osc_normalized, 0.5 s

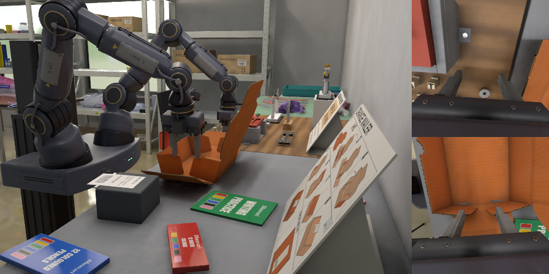R 483 -142 912, 1 20 -98, 100 -2 0, 59. L 491 315 848, 0 0 -100, -2 -100 0, 70. Base. Camera 837 -1050 1195, -30 92 -24, 95 31 1

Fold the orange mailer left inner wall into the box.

[0.002, 0.025, -0.007, -0.003, -0.006, -0.006, 0.12, -0.004, -0.194, 0.349, 0.000, 0.000, 0.000, -0.27, 0.000, 0.000, 0.000]
